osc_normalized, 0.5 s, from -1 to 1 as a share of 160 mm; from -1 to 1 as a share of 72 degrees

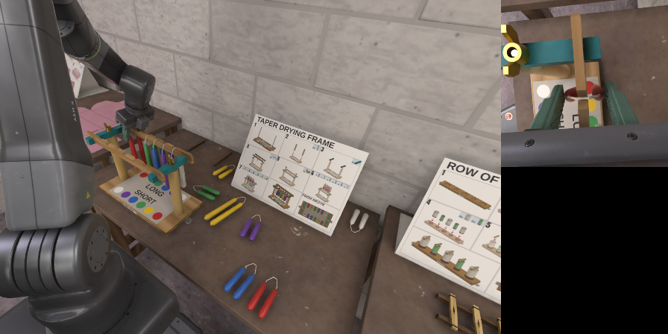R 437 368 200, -2 41 -91, 100 1 -2, 47. Base. Camera 35 -351 649, 69 39 -61, 54 -83 8

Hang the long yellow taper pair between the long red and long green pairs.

[-0.002, 0.001, -0.004, 0.000, 0.000, 0.000, -0.12, 0.000, 0.000, 0.000]
